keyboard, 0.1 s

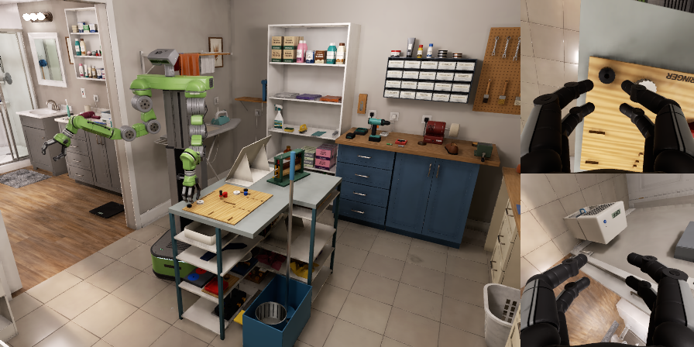R -1253 631 1961, -56 71 -44, -56 -71 -43, 53, tips 19 -34 146, 18 35 146, -18 35 146, -18 -34 146. L -384 830 1783, 0 100 0, 37 0 93, 37, tips 19 26 147, 18 -26 146, -18 -26 147, -18 26 147. Base. Camera 896, 0 35 94, 100 -1 0

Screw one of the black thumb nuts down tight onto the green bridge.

L> f10
